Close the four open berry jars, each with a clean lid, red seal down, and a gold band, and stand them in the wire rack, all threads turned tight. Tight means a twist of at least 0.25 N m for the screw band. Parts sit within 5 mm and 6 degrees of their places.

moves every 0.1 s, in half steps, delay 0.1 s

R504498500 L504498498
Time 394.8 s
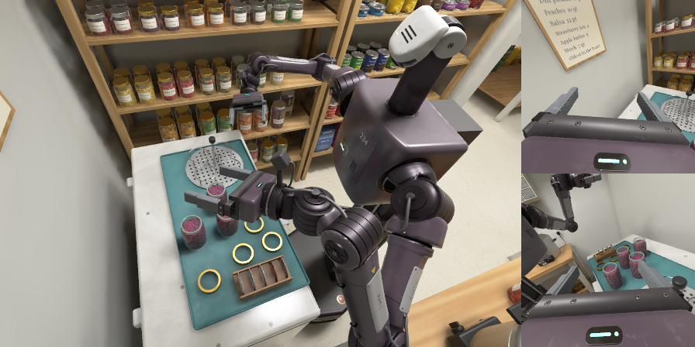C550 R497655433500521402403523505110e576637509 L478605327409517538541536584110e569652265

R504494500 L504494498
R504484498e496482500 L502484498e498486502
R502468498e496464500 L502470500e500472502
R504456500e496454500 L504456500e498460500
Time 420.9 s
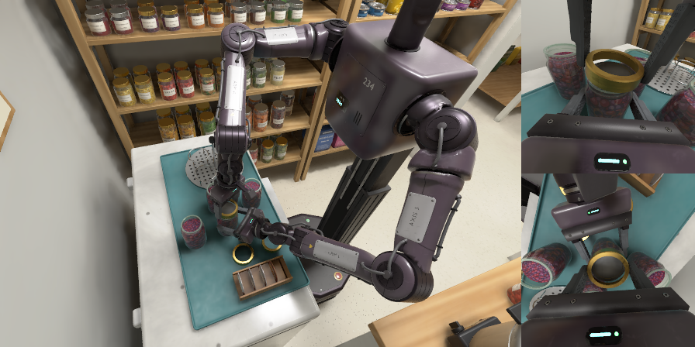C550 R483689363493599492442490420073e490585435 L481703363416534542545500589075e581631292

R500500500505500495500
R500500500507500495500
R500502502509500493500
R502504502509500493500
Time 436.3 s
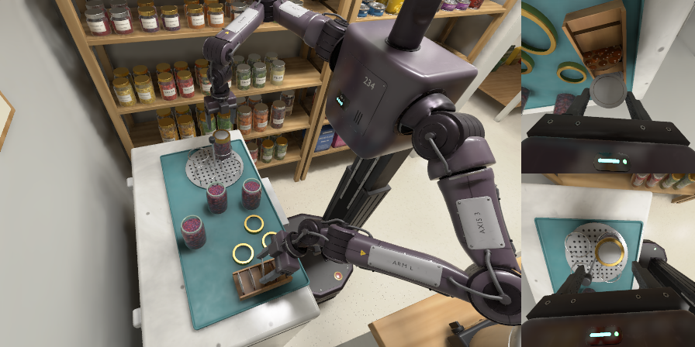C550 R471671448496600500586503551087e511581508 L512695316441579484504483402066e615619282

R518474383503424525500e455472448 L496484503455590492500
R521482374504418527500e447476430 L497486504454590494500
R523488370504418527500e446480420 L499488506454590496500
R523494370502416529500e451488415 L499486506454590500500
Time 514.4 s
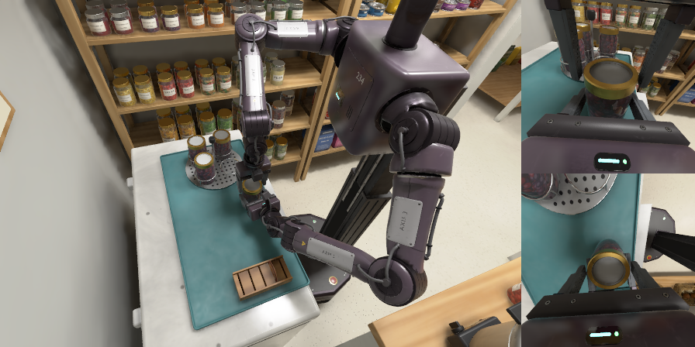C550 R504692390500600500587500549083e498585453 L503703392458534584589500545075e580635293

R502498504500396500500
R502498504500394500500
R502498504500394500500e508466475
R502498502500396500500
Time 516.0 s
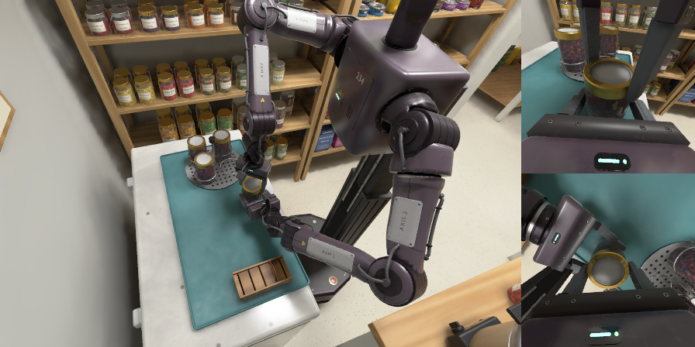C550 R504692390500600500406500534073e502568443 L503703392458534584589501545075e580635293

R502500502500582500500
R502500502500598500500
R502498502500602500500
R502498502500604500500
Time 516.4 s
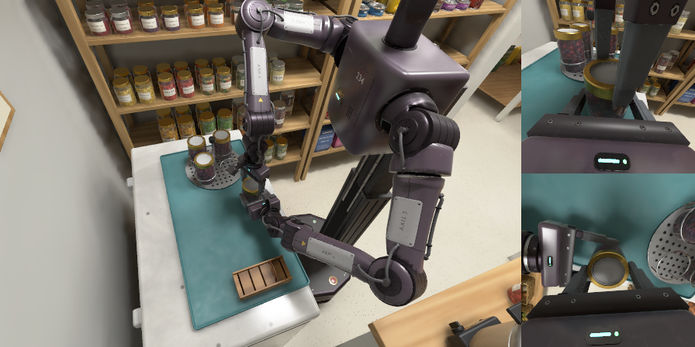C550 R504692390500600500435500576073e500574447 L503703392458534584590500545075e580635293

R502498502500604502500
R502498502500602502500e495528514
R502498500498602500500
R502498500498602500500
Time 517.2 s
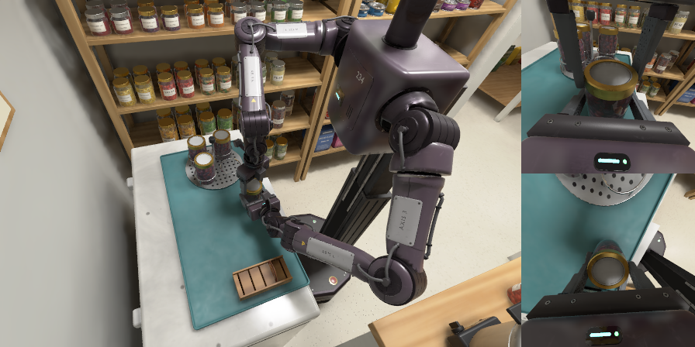C550 R504693390500600501577500564073e498589455 L503703392458534584590500544075e580635293

R502498500500598500500
R502498500500580500500
R502498500498560502500e500508506
R502496500498550502500
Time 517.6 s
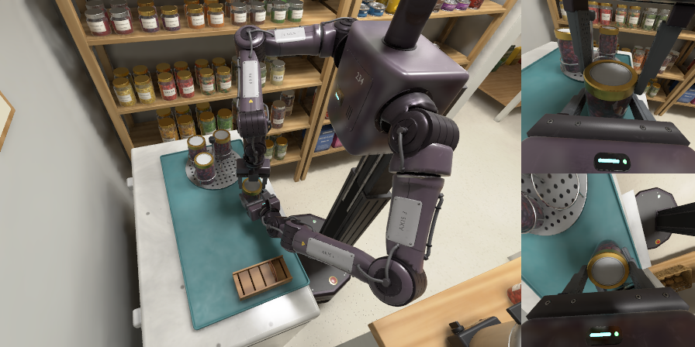C550 R504693390501600501600499499073e498595457 L503703392458534584590500544075e580635292

R500496504500546500500
R500498504500542500500
R500498502500536500500e500498500
R500498502500522500500
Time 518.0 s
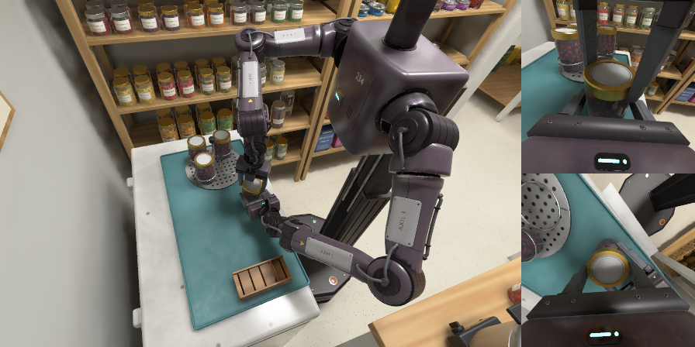C550 R504693390500600500594500467074e498597458 L503703393460534585590500543075e580635293

R502500502
hold
hold
L500498500498496500513
R502498502
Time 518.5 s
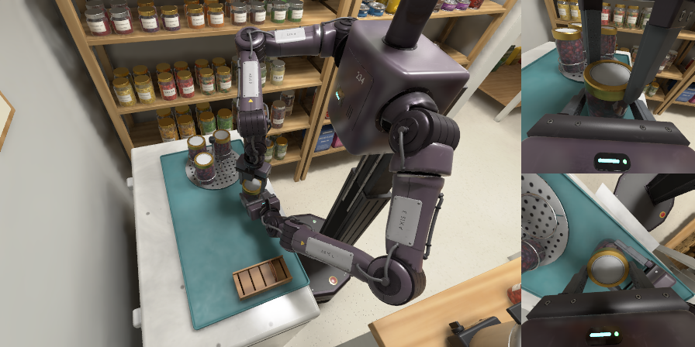C550 R504693390500600500591500459073e498596458 L503703393459534585590500543075e580635293

hold
hold
hold
hold
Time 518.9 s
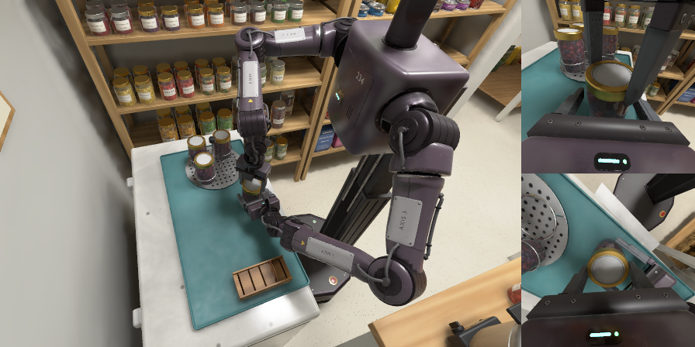C550 R504693390500600500591500458073e498596458 L503703392458534584590500544088e580635293

R500488502500498500500 L506490498500500500500
R500470504e498478498 L511472485
R495446512500484500500e494442506 L518448471498496498500
R486428529500460500500e496426528 L523422456492488497500
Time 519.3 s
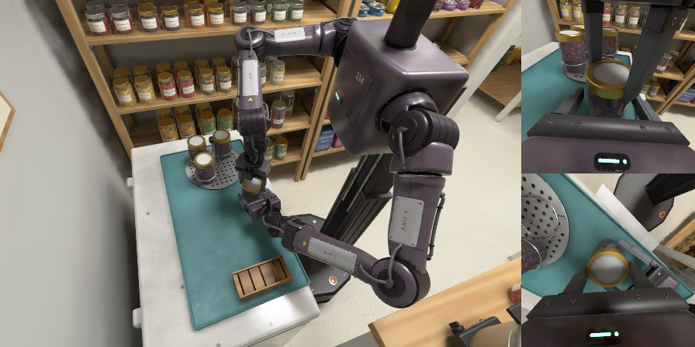C550 R504690390500600500591500459073e498594458 L504700391458534584589500545088e582633291

R478430548500442502500e502444550 L519412458483476489500
R468448559500432502500 L508420473474458480500
R467468565500430500500 L501434486470448474500
R470478552500444500500 L497448490474456478500
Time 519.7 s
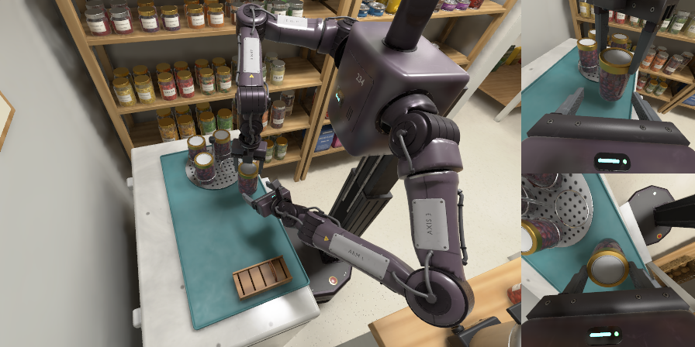C550 R499678399500600500600500498073e498582468 L507683382447548569579499561088e589619281

R479490538500458500500 L499464492482466481500
R482496529500466500500 L501470490487472483500
R482494529500468500500 L505470490489474483500
R484494531500468500500 L506468494489474483500e447516516
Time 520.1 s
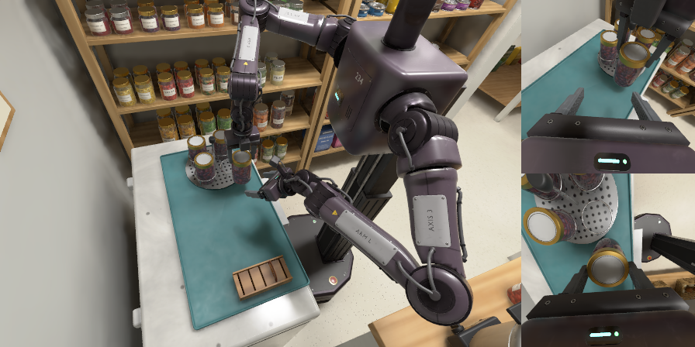C550 R493676409501600500594499534073e500578476 L506674380440566544558499581088e587618281

R485496537500464502500 L506470496489474483500e424520524
R477496546500456502500 L504476498491476485500e408524533
R472494552500450500500 L504478498493480487500e399522544
R470494552500448500500 L504480496493482487500e392514555
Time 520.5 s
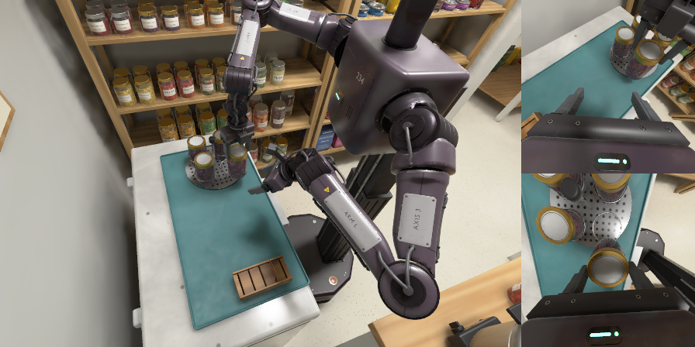C550 R488676416500600500580500560073e502576482 L507667378441576528541499591088e573622285

R476494548500452500500 L502486494493486490500
R481494540500460500500
R490494521500476502500
L506500498500500498500
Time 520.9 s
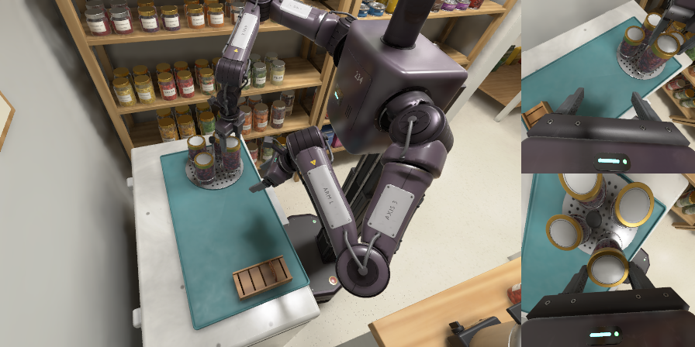C550 R482676427501600500554500584073e505573489 L507664377444580519533500595088e558624293

hold
R504494500500500500500
hold
hold
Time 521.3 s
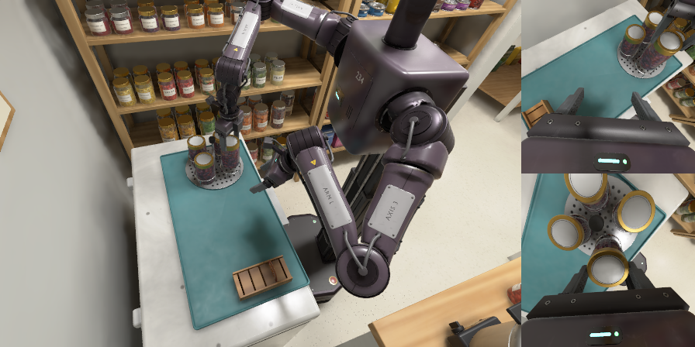C550 R482676427500600500551500586073e505573490 L507664377444581519533500595088e557624293

R502500502
R502506502
R502516502500500498500
R502526500
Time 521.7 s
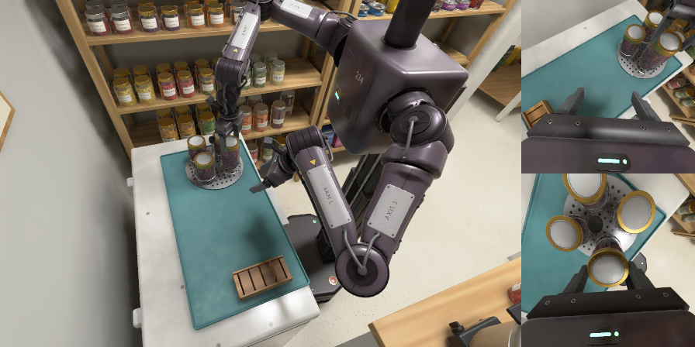C550 R482677428500600500551500586073e505574490 L507664377444581519533500595088e557624293

R502538500
R502544500e491522485
R504538500e493516487
R502522500e495512490
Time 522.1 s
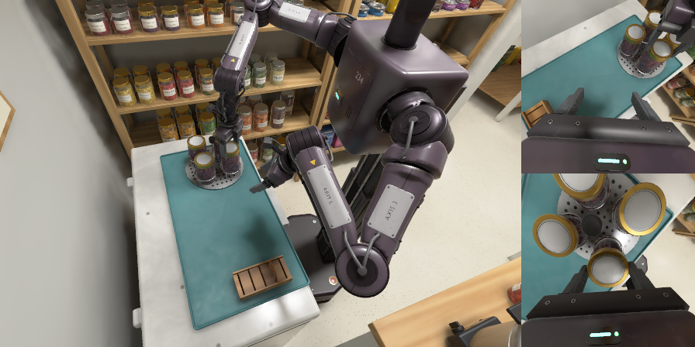C550 R482686428501600500551500586073e503578488 L507664377445581519533500595088e557624293

R504510502e495510490
R504504500e498508496
R504500500e497504492
R502502500500500500514e498500494
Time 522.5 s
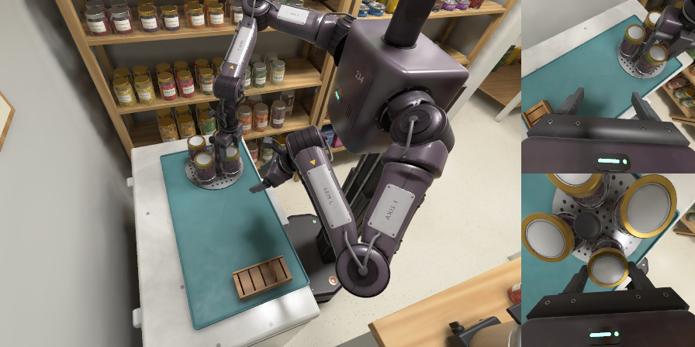C550 R481691428501600500551500586073e503581487 L507664377444581519533500595088e557624293

hold
R504502502
hold
R502498502
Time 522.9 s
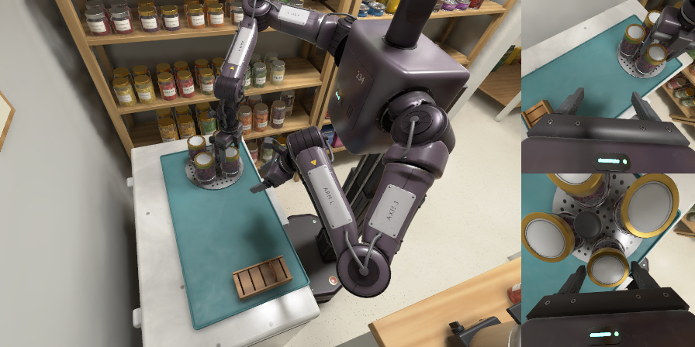C550 R481691428501600500551500586087e503580486 L507664377444581519533500595088e557624293

R502482502
R504464502500500502500
R514444503497500512500
R527428508492500525500
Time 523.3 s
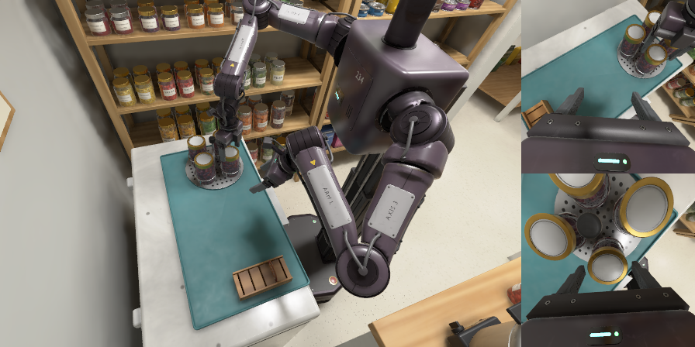C550 R482687428500600500551500586087e503579487 L507664377445581519533500595088e557624293

R541422517485500541500e551486588
R554422522480500554500e566504601
R550434520482500550500e563504583
R535454513489500535500
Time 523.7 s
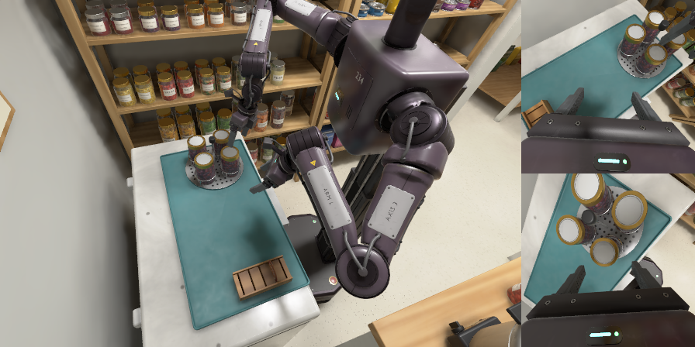C550 R490671431471595490548523585087e514575506 L507664377445581519533500595088e557624293

R516478505495500518500
R504494498
hold
hold
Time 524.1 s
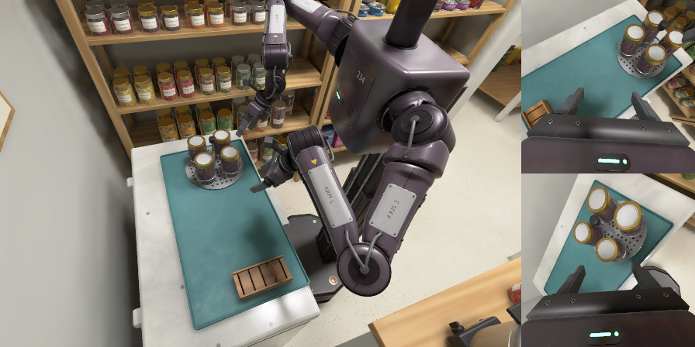C550 R494665433456588484542536583087e520575512 L507664377445581519533500595088e557624293

hold
hold
R504498500
R504498500
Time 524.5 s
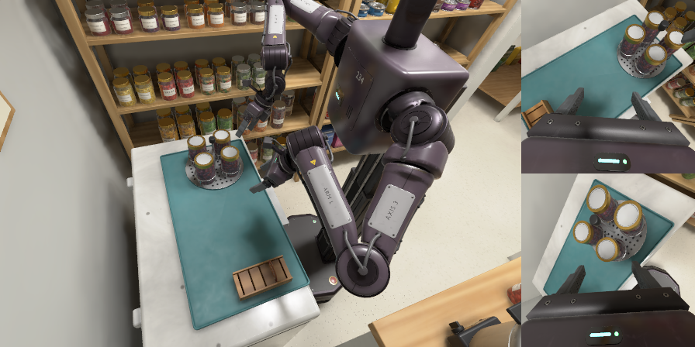C550 R494665433456588484543536583087e520575512 L507664377444581519533500595088e557624293

R504498498
hold
hold
hold
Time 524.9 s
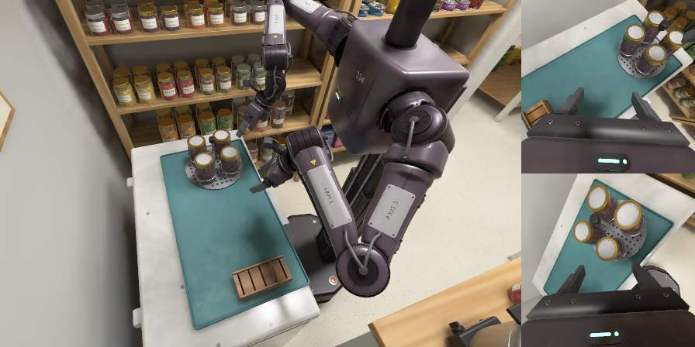C550 R495665432456588484543536583087e520575512 L507664377445581519533500595088e557624293

hold
hold
hold
hold
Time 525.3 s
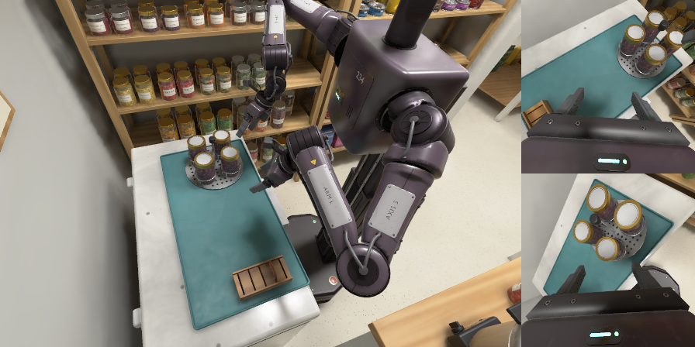C550 R495665432456588484542536583087e520575512 L507664377444581519533500595088e557624293

hold
hold
hold
hold
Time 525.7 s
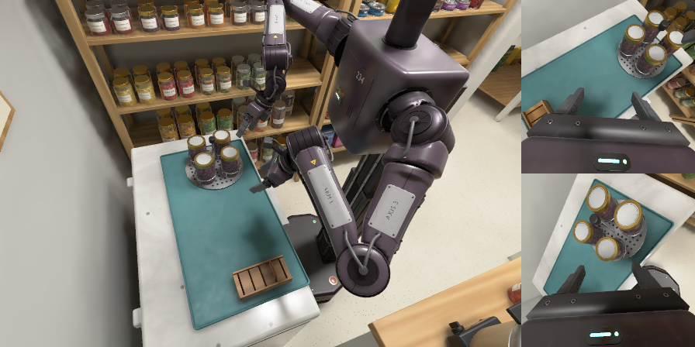C550 R495665432456588485543536583087e520575512 L507664377444581519533500595088e557624293

done
